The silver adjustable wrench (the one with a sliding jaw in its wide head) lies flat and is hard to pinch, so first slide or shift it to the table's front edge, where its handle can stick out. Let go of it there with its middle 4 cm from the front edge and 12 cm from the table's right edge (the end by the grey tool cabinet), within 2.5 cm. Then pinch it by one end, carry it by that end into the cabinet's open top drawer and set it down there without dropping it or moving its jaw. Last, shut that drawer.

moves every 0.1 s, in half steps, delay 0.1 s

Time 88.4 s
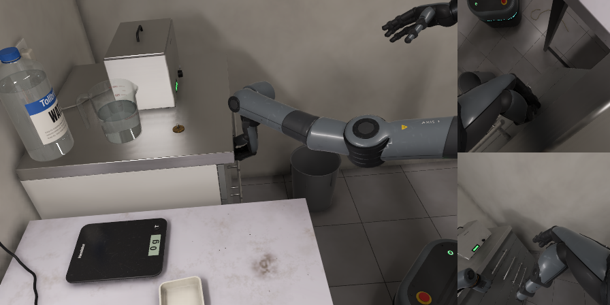C539 R608618505417553481489518598096t517487622i529606624m506607625r482607621e712612547 L484693477419558507443418505000t516452619i524448625m506448625r487449621e563637414

L496500500t502494499i499509497m500505498r500502500
L509498501t501509504i500497501m500491502r499487504
L530494501t498536507i503468503m500465504r497461505
L554488499t500556502i504455500m500452501r495450501
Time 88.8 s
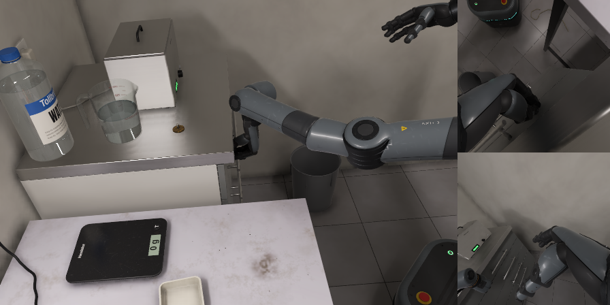C539 R608618505417553481489518598096t517487622i529606624m506607625r482607621e712612547 L485693477418557508443418505000t516454621i524446626m506446625r487449622e563637412

L573480498499500497500t500547499i504457496
L580466493499498495500t503542491m500482497
L585456489498500492500t502516496i501489497m500489497r499489497
L578454485499500490500t501504499
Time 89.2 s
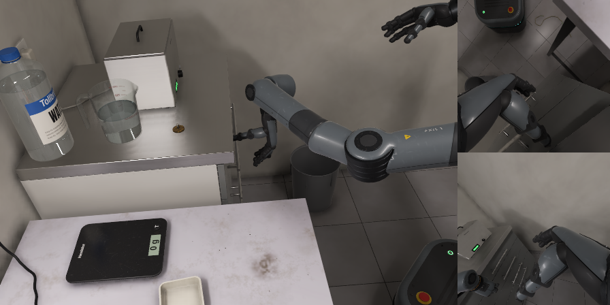C539 R608618505417553481489518598096t517487622i529606624m506607625r482607621e712612548 L501687477419559507441419505096t517514621i529399625m506399626r483399623e561637403

L568458486499500490500
L555466488500498493500t500497501r500499499
L542474492499498495500
L524486495500500496500
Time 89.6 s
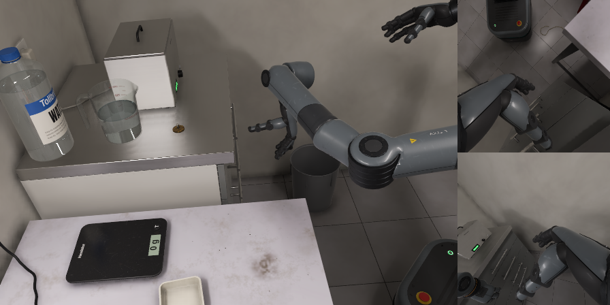C539 R608618505417553481489518598096t517487622i529606624m506607625r482607621e712612547 L513680474422563507438422505096t517514622i529395624m506393625r482393621e560634395

L507494500
hold
hold
hold
